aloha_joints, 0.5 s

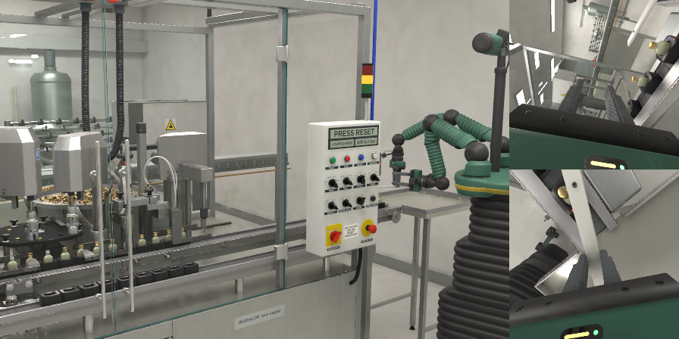R joints 11 58 34 72 -33 59 -22, 603 -119 1101, 0 0 -100, 76 -65 0, 23. L joints -22 60 5 139 26 -109 -86, 519 91 1178, 100 0 0, 0 0 -100, 40. Torso joints 859. Base. Camera -796 2961 1693, 61 -77 -15, -78 -62 0
[-0.381, 1.048, 0.094, 2.423, 0.451, -1.904, -1.505, 0.36, 0.184, 1.019, 0.587, 1.249, -0.580, 1.033, -0.390, 0.21, 0.859, 0.000, 0.000, 0.000]

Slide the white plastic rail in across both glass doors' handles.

[-0.381, 1.048, 0.094, 2.424, 0.451, -1.904, -1.505, 0.36, 0.089, 1.050, 0.654, 1.191, -0.633, 1.094, -0.643, 0.00, 0.859, 0.000, 0.000, 0.000]
